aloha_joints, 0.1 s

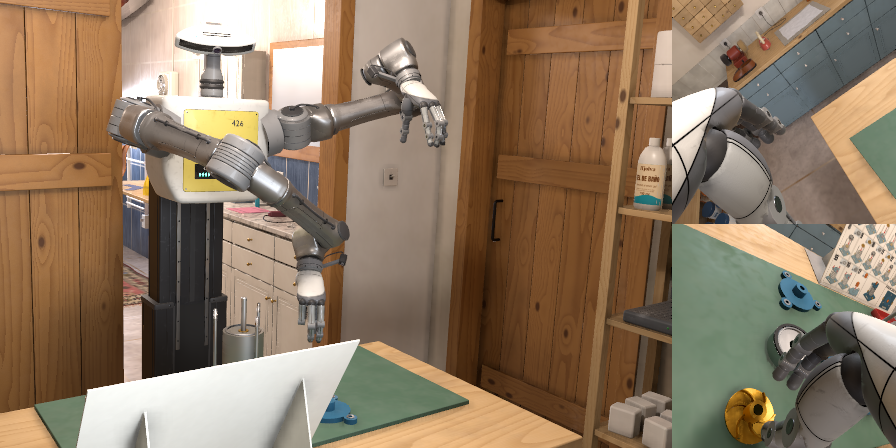R joints 86 3 -107 84 -122 85 -39, 483 86 83, 0 0 -100, 86 -52 0, 41, tips 14 22 134, 26 79 135, 6 79 135, -11 43 71. L joints 70 97 -40 136 87 -80 62, 521 341 553, 0 0 -100, -100 0 0, 104, tips 9 10 133, 25 -112 135, 7 -113 135, -11 -113 131. Torso joints 928. Base. Camera 1878 -829 626, -81 56 -16, 56 83 4
[1.215, 1.689, -0.691, 2.372, 1.512, -1.402, 1.077, 1.00, 0.009, 0.010, 0.133, 0.025, -0.112, 0.135, 0.007, -0.113, 0.135, -0.011, -0.113, 0.131, 1.500, 0.049, -1.859, 1.468, -2.137, 1.478, -0.682, 0.39, 0.014, 0.022, 0.134, 0.026, 0.079, 0.135, 0.006, 0.079, 0.135, -0.011, 0.043, 0.071, 0.928, 0.000, 0.000, 0.000]

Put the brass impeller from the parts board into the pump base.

[1.215, 1.689, -0.691, 2.372, 1.512, -1.402, 1.077, 1.00, 0.009, 0.010, 0.133, 0.025, -0.112, 0.135, 0.007, -0.113, 0.135, -0.011, -0.113, 0.131, 1.496, 0.048, -1.862, 1.469, -2.143, 1.476, -0.675, 0.39, 0.014, 0.022, 0.134, 0.025, 0.079, 0.136, 0.006, 0.079, 0.135, -0.011, 0.043, 0.071, 0.928, 0.000, 0.000, 0.000]
